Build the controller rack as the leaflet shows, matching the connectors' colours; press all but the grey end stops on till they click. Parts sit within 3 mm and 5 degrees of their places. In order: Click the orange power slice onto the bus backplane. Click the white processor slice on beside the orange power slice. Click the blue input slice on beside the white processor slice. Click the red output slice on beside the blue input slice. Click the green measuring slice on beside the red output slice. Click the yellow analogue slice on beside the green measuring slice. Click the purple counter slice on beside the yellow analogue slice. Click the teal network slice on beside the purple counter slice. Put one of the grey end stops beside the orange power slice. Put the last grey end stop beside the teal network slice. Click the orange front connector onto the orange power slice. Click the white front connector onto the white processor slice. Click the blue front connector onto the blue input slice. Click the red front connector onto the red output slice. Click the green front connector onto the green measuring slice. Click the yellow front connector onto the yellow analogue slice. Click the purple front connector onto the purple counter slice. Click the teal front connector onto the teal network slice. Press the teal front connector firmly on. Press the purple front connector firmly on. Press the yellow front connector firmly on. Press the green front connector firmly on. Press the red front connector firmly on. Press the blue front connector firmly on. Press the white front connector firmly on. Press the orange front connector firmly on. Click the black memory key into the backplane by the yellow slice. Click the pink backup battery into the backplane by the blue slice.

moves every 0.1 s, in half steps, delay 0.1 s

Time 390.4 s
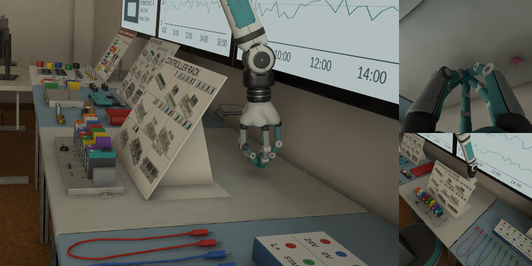C514 R546585542514599501587487547012t500486647i521494646m507512646r493512645l479494646e480439535

R494486486498494502500
R490474468498486504500i472506483m487475481
R487472436496474506500
R481476406494464510500
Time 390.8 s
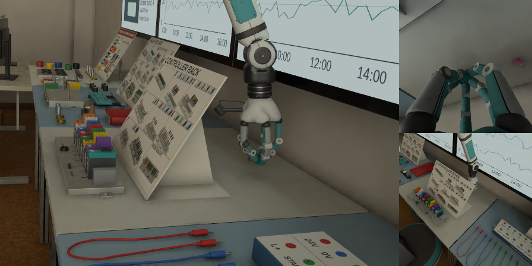C514 R545582537512599501583490554012t500486647i521494646m507511646r493511645l479494646e481436533

R475482388496456512500
R474486380496450514500
R472488378498448512500
R466488380500450510500i472507482m488476481r511478483
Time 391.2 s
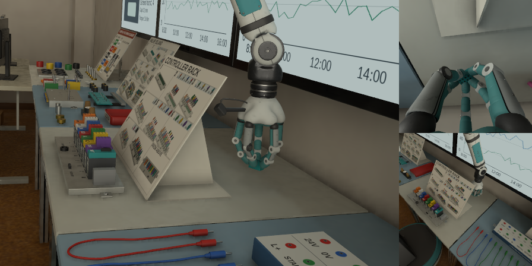C514 R540578512503600500560498580011t500486647i521494646m507511646r493511645l479494646e481432520

R451484383500454508500
R439478391500458506500
R429474401502462504500
R417470411502466502500m489476482r510479484l528506482
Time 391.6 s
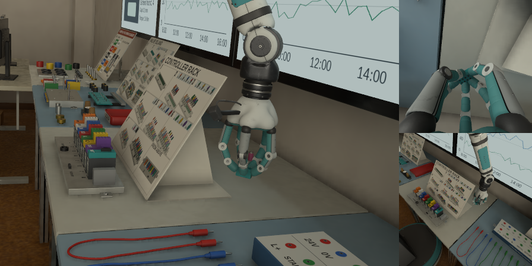C514 R529575487497600501530500595011t500486647i521494646m507511646r493511645l479494646e478428504

R405466429500468500500
R395466449500468500500
R386468477500470500500
R384468503500472498500
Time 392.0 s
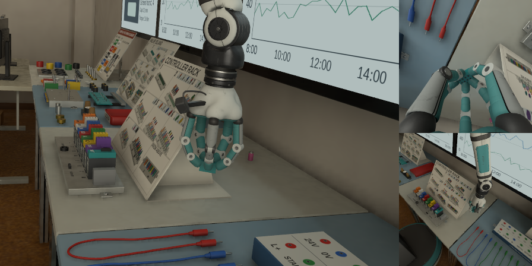C514 R508568472497600502506498600011t500486647i521494646m507511646r492511645l480493646e472415490

R386474529498476498500
R389482547498480498500
R395488565500482500500t500523485m490476483r509479485
R399492573500482500500
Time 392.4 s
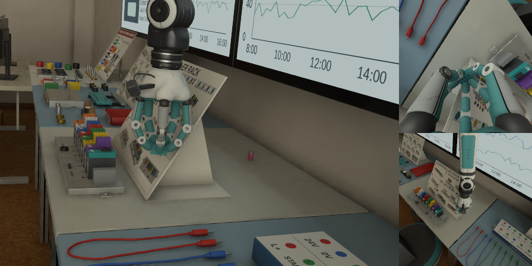C514 R483563479499600501488499599011t500486647i521494646m507511646r492511645l480493646e467402487

R407498575502480500500
R415502573506478500500
R425510565508478498500i471506481l529506481
R437516553506482498500
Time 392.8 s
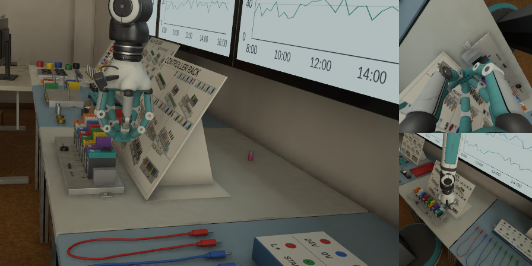C514 R464563495499600503473497596011t500486647i521494646m508511646r492511645l480493646e468399491

R456518535504486498500
R474518522504492500500
R486512510
R496504502500500500500i471507481m491476484r508479486
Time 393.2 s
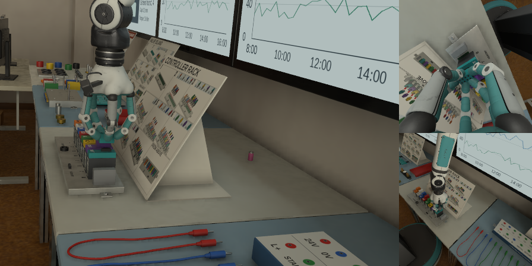C514 R456567502499600506464494593011t500486647i521493646m508511646r492511645l480493646e470404492

hold
hold
hold
R498504502500498500500
R498508502500498502500
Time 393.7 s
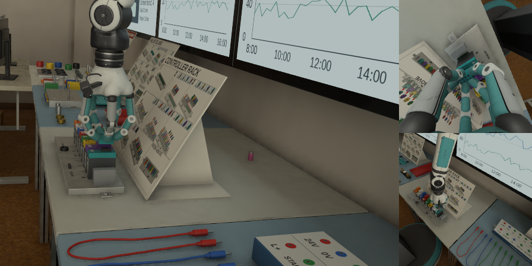C514 R456568502499600506464494593012t500486647i521493646m508511646r492511645l480493646e470405492

R498508502
R498506500
R498508500
R498508500t500524484m492476484r507480486
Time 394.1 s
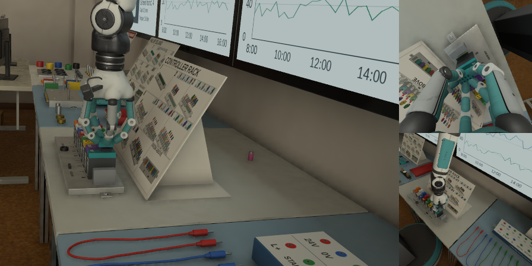C514 R456570503498600506463494593012t500486647i521493646m508511646r492511645l480493646e471407492

R498508500
R498506500
hold
Ri470507480r506480488l529505482
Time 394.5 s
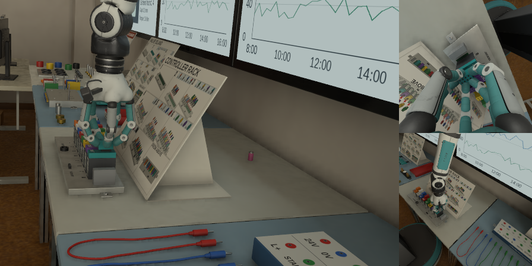C514 R455571502499600506463494593012t500486647i521493646m508511646r492511645l480494645e471408492

hold
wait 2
R498510500
R498514500
R498516500t500522486i473509482m483477479r515479482l527509482
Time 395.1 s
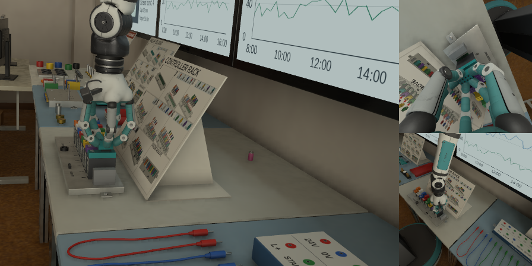C514 R455571502499600506463494593012t500486647i521493646m508511646r492511645l480494645e471408492

R498520500
hold
hold
R498512502
R498508502
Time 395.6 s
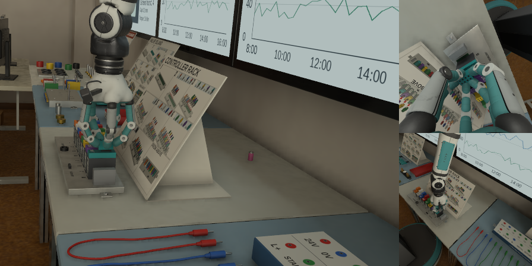C514 R455571502499600506463494593011t500486647i521494646m507511645r494511644l480494645e471408492

R498508502
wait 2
R498512502
R498516502
R498520502
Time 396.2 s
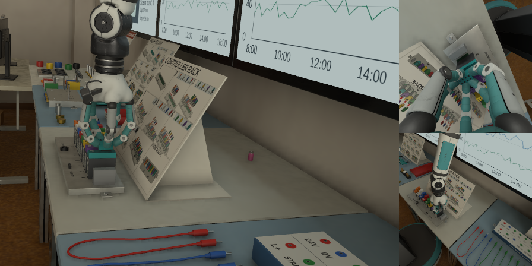C514 R455571502499600506463494593011t500486647i521494646m507511645r494511644l480494645e471408492

R498524502
R498524502
hold
R498516502
R498508502
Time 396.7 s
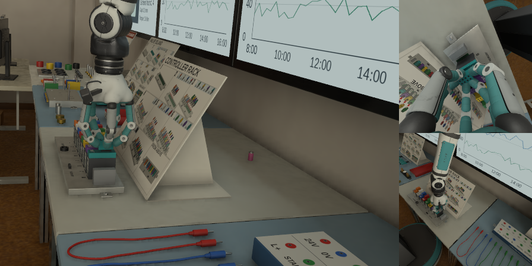C514 R455571502499600506463494593011t500486646i521494645m507511645r494511644l480494645e471409492

R498506502
hold
hold
Rt500511494i485504493m492487492r507489493l514504493
Rt500499500i499500500m500499500r500499500l501500500
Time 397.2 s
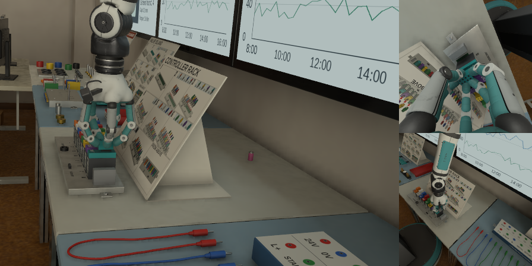C514 R455571502499600506463494593011t500486646i521494646m507511645r494511644l480494645e471408492

Ri501500500m500501500r500501500l499500500
hold
Rt500500499m500501499r499501499
Rt500500499i500500499l500500499
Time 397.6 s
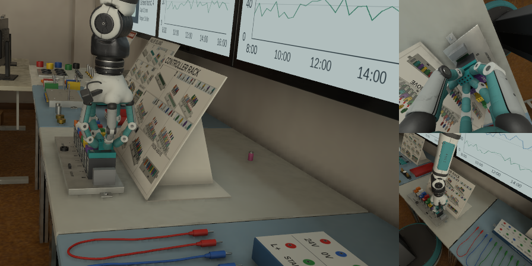C514 R456572502499600506463494593015t500483647i524493646m508513646r493513645l478494645e471409492

Rm501501500r499501500l499500500
Ri500500499m501501500
R496498500t500497499i503499499m503503500r498503500l496499500
R498494500t500493500i504498501m504505501r496504502l495498501
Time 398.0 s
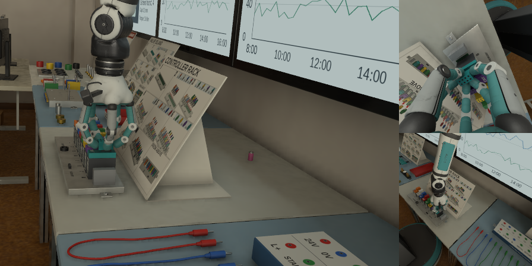C514 R455572502498600506463494593017t500483646i524493646m508514645r492514644l477494645e471409492

R498492500t500493500i504498501m504505501
R498492500t500494501i504498501m505505501r495505502l495497501
R498492498r496504501l497498501
R500492498i501499500l499499500
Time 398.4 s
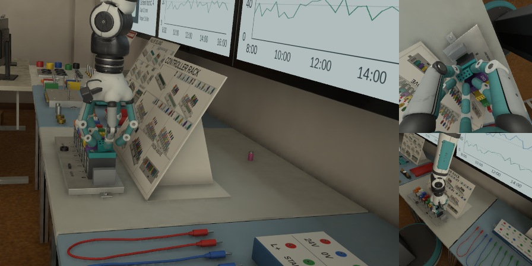C514 R455571502498600506463494593031t500475647i529491646m513519646r488518646l472491646e471408492

R500490500i499500501
R498486500i498500500m501501500r499501500l502500500
R498488500i497501500r499501500
R498494500i497501500l503501501
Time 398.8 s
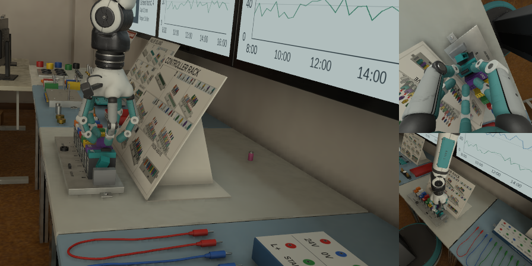C514 R456568502499600506463494593035t500474647i528491647m515521646r486521646l472491646e471405492

Ri497501500l503501500
hold
R498498500
hold
hold
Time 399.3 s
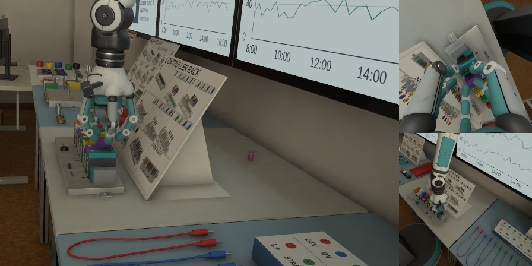C514 R456568502498600506463494593036t500474647i525492647m515521646r485521646l475492646e470405492

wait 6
R496482500t500497499i503499500m502503500r498502500l498499500
R494466498498506500500t500493499i506498500m504505500r496505500l494498500
R488468492498520500500t500490500i509497500m506508500r494508500l491497500
R478480486500534502500t500489500i511496500m507509500r493509500l489497500
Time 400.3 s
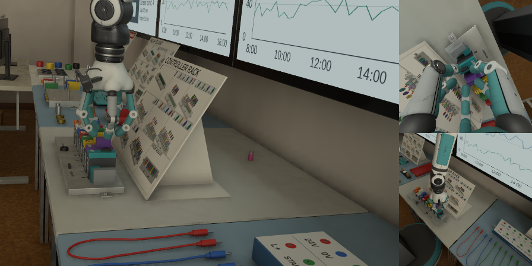C514 R455564502499600505465495594041t500471646i527491647m517523646r484523646l473491646e469401492

R468494476498552502500t500489500i511496500m507510500r493510500l489496500
R458506471498568502500t500489500i511496500m507510500r493510500l488496500
R456516469498574502500t500489500i511496500m507510500r493510500l488496500
R458524469498572504500t500489500i512496500m507510500r493510500l488496500
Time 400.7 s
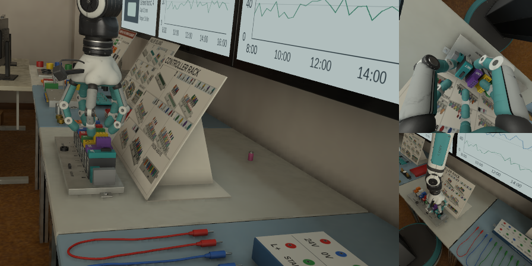C514 R449562497499600505503495600067t500458646i539487647m524534646r476534646l461487646e465400485

R462530476498562504500t500489500i512496500m507510500r493510500l489496500
R470532480498550502500t500488500i512496500m507510500r493510500l489496500
R480532488498534502500t500488500i512496500m507510500r493510500l488496500
R488528494498518500500t500488500i511497500m507510500r493510500l488497500
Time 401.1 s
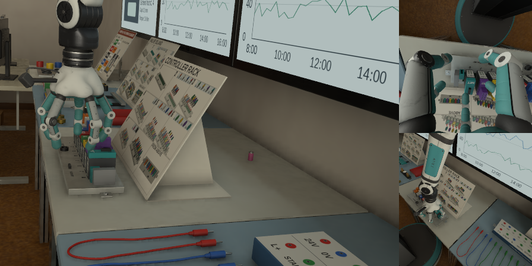C514 R441569491499600504549497587095t500444647i553483647m533545646r468545646l448483646e460407474

R496516498498508500500t500489500i511497500m507510500r493510500l488497500
Rt500491500i509497500m506507500r494508500l491497500
Rt500495500
Rm502502500r498502500
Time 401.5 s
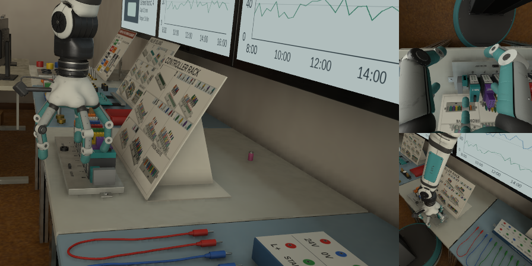C514 R440573490499600503557498582123t500430647i566479647m541556647r460556647l434479647e460412472

Rl499500500
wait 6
R498500502
hold
hold
hold
R500506502
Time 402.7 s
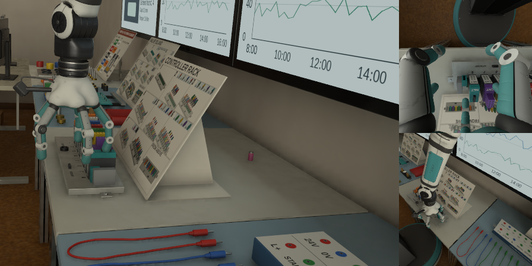C514 R440573490499600503556498583127t500428647i568478647m542558647r458558647l432478647e460412472

R502516504
R502526504
R500532502
R500534502
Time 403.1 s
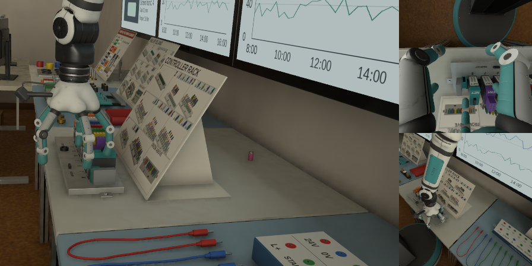C514 R440576491499600503556498583127t500428647i568478647m542558647r458558647l432478647e461416473

R500530502
R498524500
R496516500
R494508498
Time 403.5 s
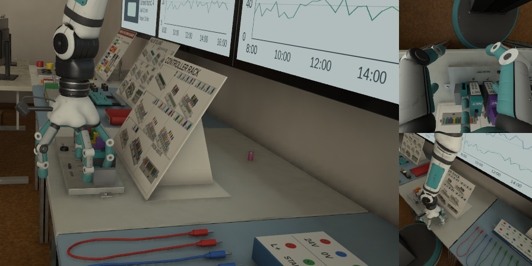C514 R440583491499600503556498583127t500428647i568478647m542558647r458558647l432478647e462423472

R492502498
R490496498
R490494498
R490494498
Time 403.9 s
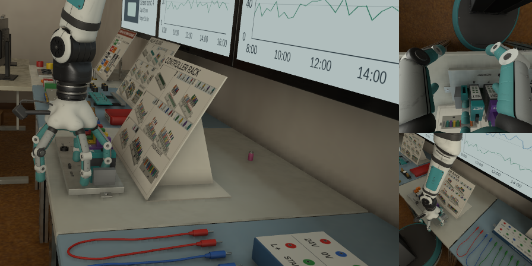C514 R439584491499600503556498583127t500428647i568478647m542558647r458558647l432478647e461424471

R490494498
R488494498
R488496498
R490496498
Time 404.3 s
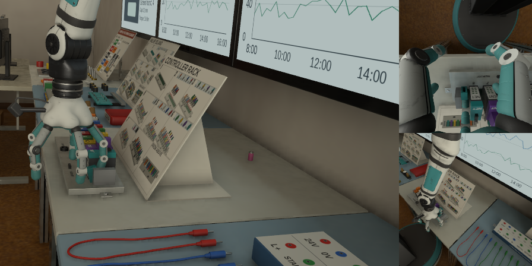C514 R437583490499600503556498583127t500428647i568478647m542558647r458558647l432478647e459423469

R490496498
R490498498
R490498498
R490498498
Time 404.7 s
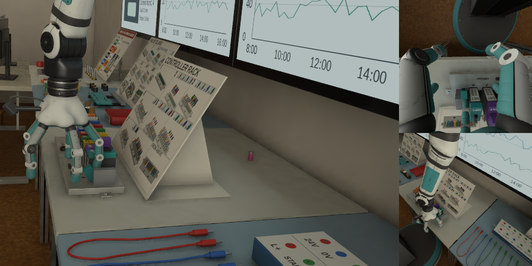C514 R435583489499600503556498583127t500428647i568478647m542558647r458558647l432478647e457423467

R492500498
R494500500
hold
hold
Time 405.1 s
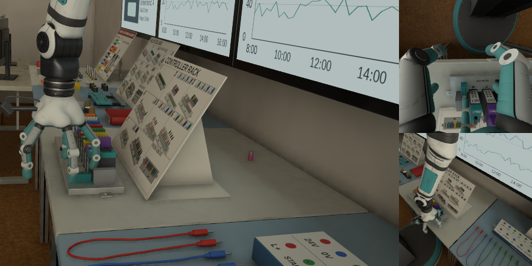C514 R433583489499600503556498583127t500428647i568478647m542558647r458558647l432478647e456423465

hold
hold
R506502502
R510506504
R510510504
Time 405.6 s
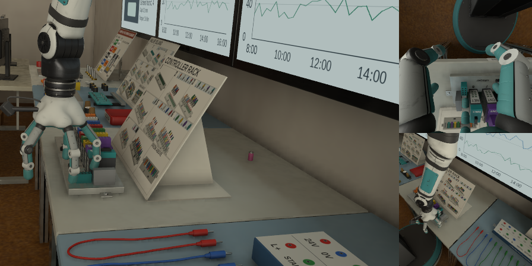C514 R434583489499600503556498583127t500428647i568478647m542558647r458558647l432478647e456423466

R510514504
R506518502
R500520500
R496514500
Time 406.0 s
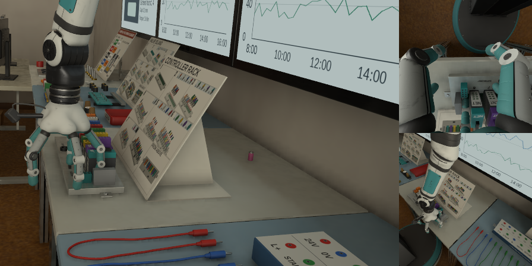C514 R436587489499600503556498583127t500428647i568478647m542558647r458558647l432478647e458426468

R494506498
R490500498
R490500498
R490500498
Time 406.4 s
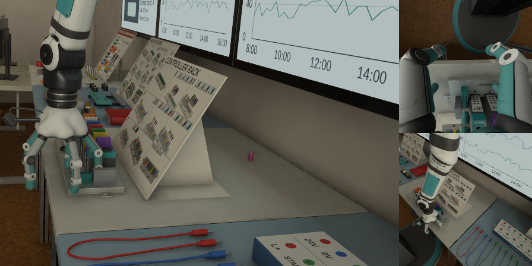C514 R435588489499600503556498583127t500428647i568478647m542558647r458558647l432478647e457429466

R490498496
R488498496
R488498496
R488500496
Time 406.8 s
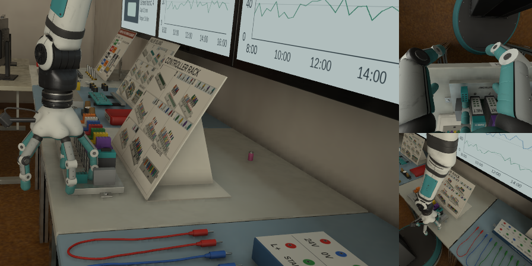C514 R433588488499600503556498583127t500428647i568478647m542558647r458558647l432478647e455429464

R490500496
R494498498
R500496502
R502492502
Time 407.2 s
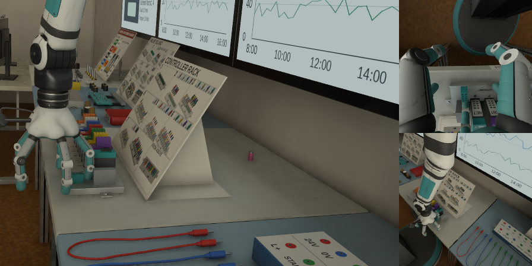C514 R431588487499600503556498583127t500428647i568478647m542558647r458558647l432478647e453429462

R502484502
R500474502
R500470502
R500480502
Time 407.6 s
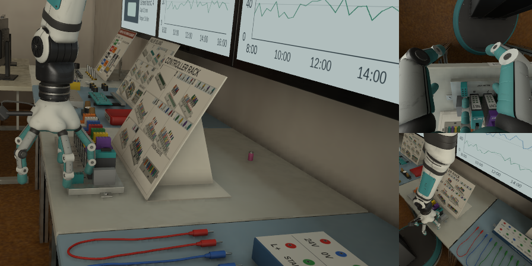C514 R431584487499600503556498583127t500428647i568478647m542558647r458558647l432478647e453426463

hold
R498498500
hold
hold
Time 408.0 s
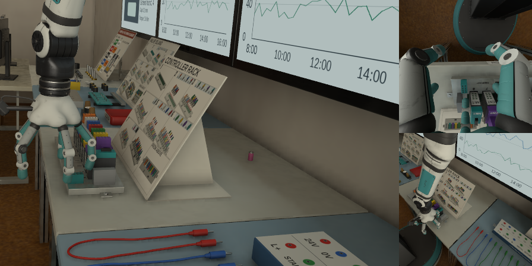C514 R432583487499600503556498583127t500428647i568478647m542558647r458558647l432478647e453423463

hold
R498498502t500503500i498501500m498498500r502498500l503501500
R498496502500502500500t500505500i495502500m496495500r504495500l506502500
R498494502502504498500t500502500i499500500m499499500r500499500l501500500
R498494502502506498500t500503500i498501500m498498500r501498500l502501500
R496496500500508498500t500502500i496501500m497497500r502496500l504501500
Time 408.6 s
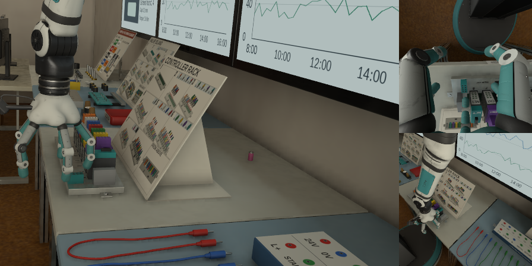C514 R431582487499600504558497582120t500432647i565479647m540555647r460555647l435479647e453422462

R496496500500510496500i496501500m497496500r503496500
R496496502502512496500t500503500i496501500m497496500r503496500l505501500
R494496502502514496500t500505500i496501500m497496500r503496500l505502500
R494496502502516496500t500507500i496502500m497496500r503496500l505502500
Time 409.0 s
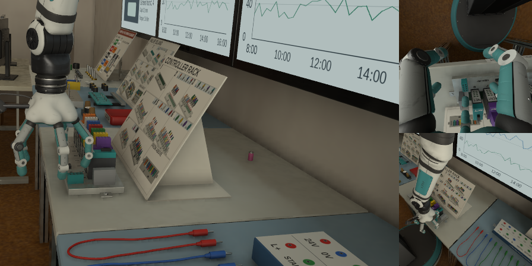C514 R431581487502600505563495577114t500434647i562480647m537552647r462552647l439480647e450422460

R496498500502516496500t500504500i496502500m497496500r503496500l505502500
R498498500502516496500t500505500i496502500m497496500r503496500l505501500
R498498500504516496500t500507500i494502500m497496500r503496500l505501500
R498498500504516496500t500504500m497496500r503496500l505501500
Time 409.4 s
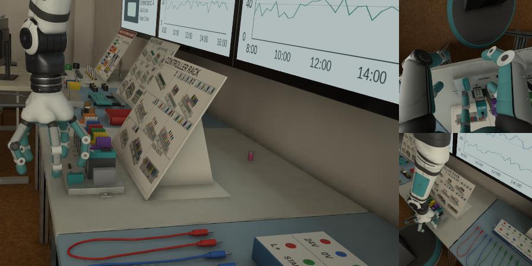C514 R430581488505600506572492569102t500440647i558481647m534548647r465548647l444482647e447422458

R498498500502518494500t500505500i495501500m497496500r503496500l505502500
R498500502502518494500t500505500i495501500m497496500r503496500l505502500
R500500502502516496500i495501500m497496500r503496500l505502500
R502500500502516496500t500505500i495502500m497496500r503496500l505502500
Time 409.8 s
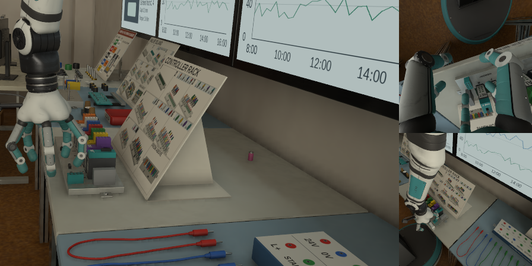C514 R430581488510599507580488558090t500447647i552483647m531543647r468543647l450484647e443423455

R502500500502516496500t500505500i495502500m497496500r503496500l505502500
R504500500502514496500t500505500i495502500m497496500r503496500l505502500
R504500500502514496500t500505500i495502500m497496500r503496500l505502500
R506502498502512496500t500505500i495502500m497496500r503496500l505501500
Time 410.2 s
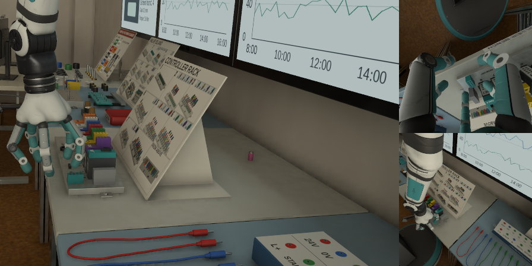C514 R431581487514599508586484548079t500453647i547485647m528539647r472539647l455486647e442423454

R506502498502510496500t500505500i495502500m497496500r503496500l505501500
R508502500500510498500t500505500i495502500m497496500r503496500l505501500
R508502500500508498500t500505500i494501500m497496500r503496500l505502500
R510502502500506498500t500505500i495501500m497496500r503496500l505502500
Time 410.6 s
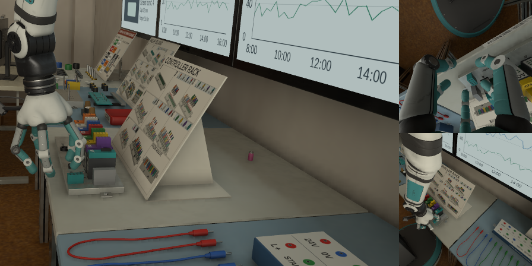C514 R433582487517598507590482540068t500459647i541487647m525534647r475534647l461487647e441424453

R508502502t500504500i495501500m497496500r503496500l504502500
Rt500504499i494502499m497496499r503496499l505502499
R502498500t500510496i486505495m492489495r509489495l513504495
Rt500501500i499501500m500499500r501499500l501500500
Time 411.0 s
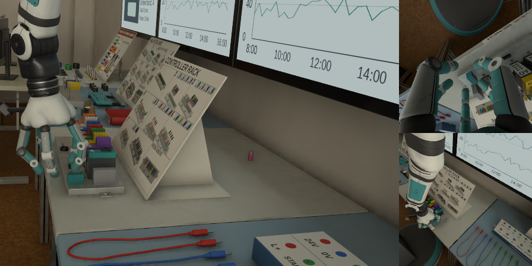C514 R434582487517598507591481538057t500464646i535488647m521530646r478530647l466489647e442425454

Rt500498501i502500501m501501501
hold
Rl497499501
hold
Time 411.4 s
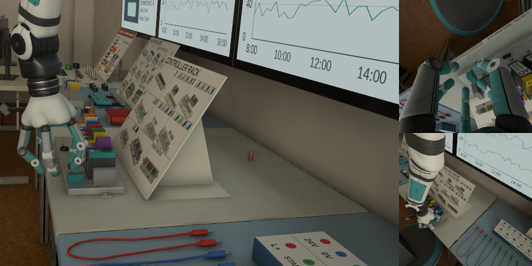C514 R434582487518598507591481538053t500466646i533490646m520528646r480528646l468490646e443425454

hold
R502512504
R504524506t500501500i499500500m499499500r501499500l501500500
R506528506t500503499i495501499m498497499r502496499l504501499
R506526504t500501500i498500500m500499500r501499500l501500500
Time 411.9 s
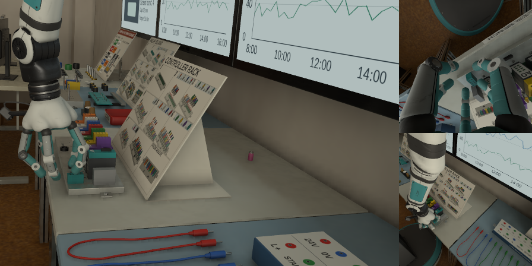C514 R435585487518598507591481538054t500465646i533490647m520528646r479528647l467489646e444427455

R506520502m500499500r500499500
R504510502t500505498i493502497m495494497r505494497l507503497
R504504504t500500501i499500500m500500501r500500501l500500501
R502500504t500503501i498501501m498498501r501498501l502501501
